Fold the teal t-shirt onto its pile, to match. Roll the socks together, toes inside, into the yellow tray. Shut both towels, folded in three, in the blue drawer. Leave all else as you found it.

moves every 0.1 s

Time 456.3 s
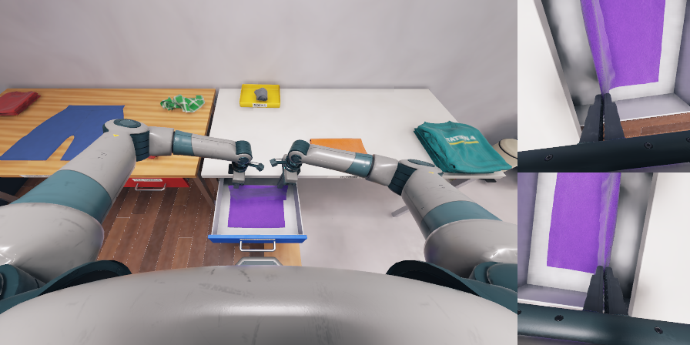C557 R522688352483598499498501600004e607604313 L468688352481598500501500400003e407585332 E500557

R498502491502500500500 L499502491502500500500
R498505485503500500500e503503496 L499505485503500500500
R497506480504501500500 L498506481504500500500
R498508478504501500500 L498508477504500500500
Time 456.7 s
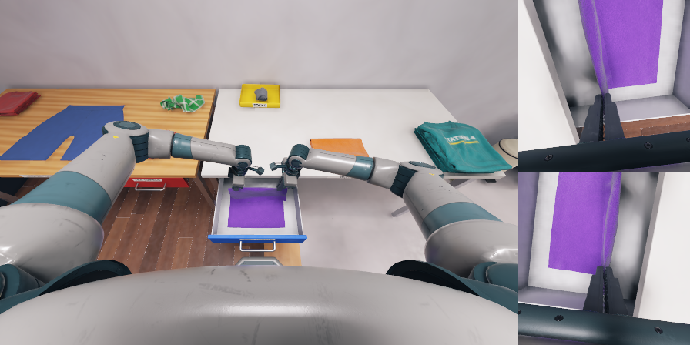C557 R521689349483598502499498600004e608605312 L468689348481598502501502400003e406587331 E500557

R498509477504501500500 L497509477504500500500
R498510476504500500500 L498510477504501500500
R498511477504500500500 L498511477504501500500
R498511477504500500500 L499511477504501500500
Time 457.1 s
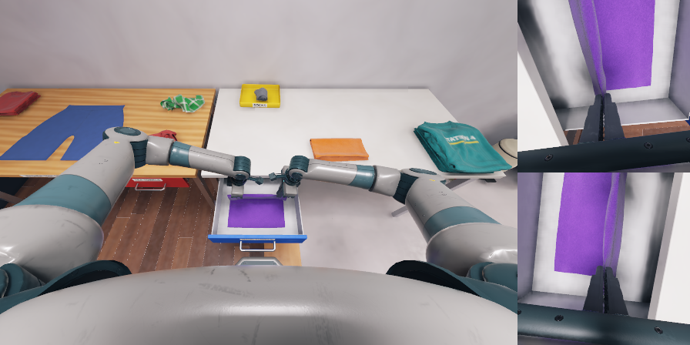C557 R521693342483598506499494600004e610608308 L467693341481598506500506400003e404590329 E500557

R498511478504501500500 L499511477504500500500
R499512478504501500500 L499512478504501500500
R499513478504501500500 L499514478504501500500
R499514479504501500500 L499514480504501499500
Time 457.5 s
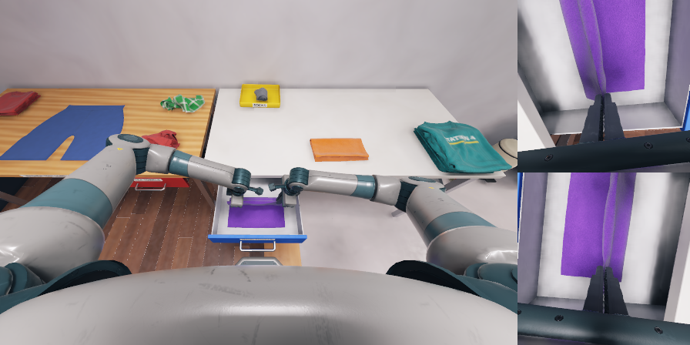C557 R521697335483598510500490599004e611612303 L467697334481598510499511401003e403595326 E500557

R499516480504501500500 L499516480504500499500
R499516481504500500500 L499516481504501500500
R500517482504500500500 L499517481504501500500
R500518482504501500500 L500517482504501500500
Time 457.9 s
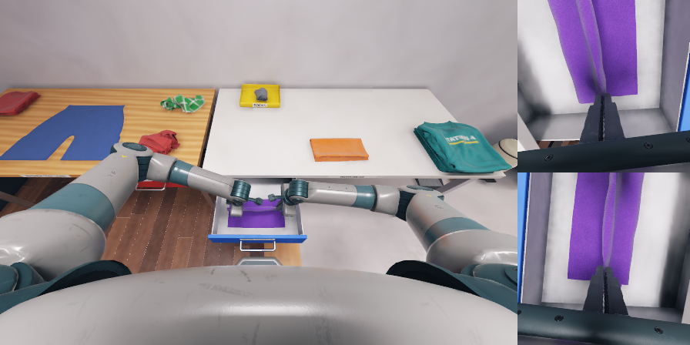C557 R520702329483597514501486599004e612616298 L467702328481597515498514401003e404600323 E500557

R500518482504501500500 L500518482504500500500e504514492
R499518482504501500500 L500519482504500500500
R499518484504500500500 L500518484504501500500
R500516486504500500500 L499516486504501500500
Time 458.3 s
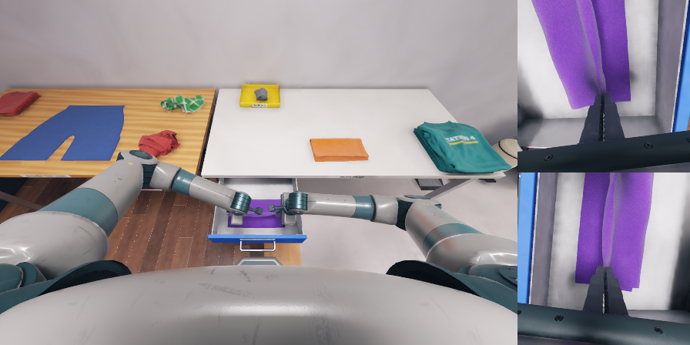C557 R520709323483597518502482598004e612620293 L467709322481596518498518402003e405605321 E500557

R500512489 L499512489
R500507493
R500503496501501500500 L500503496
hold
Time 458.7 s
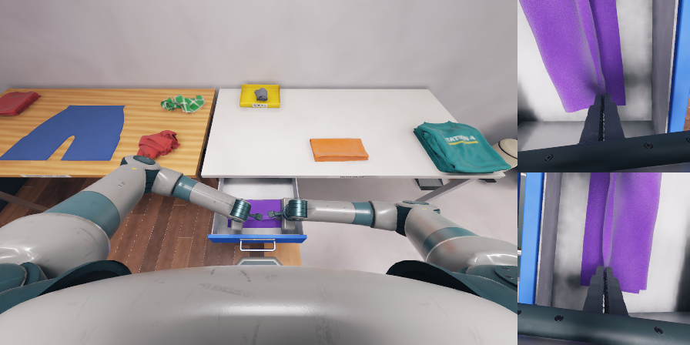C557 R521712321483596520502480598004e612623290 L467712320481596521497520402003e406608319 E500557

hold
R499499499501500500500
hold
L499499499501500500500
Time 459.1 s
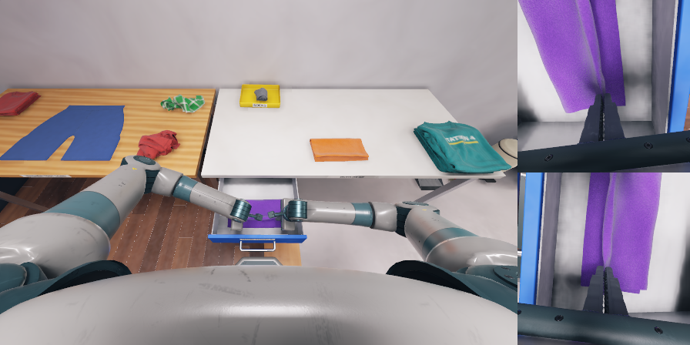C557 R520712320483596521502479598004e612623290 L467712320481596521497520402003e406608319 E500557

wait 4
L500499500
L500500500
hold
hold
hold
R500501499 L500501499
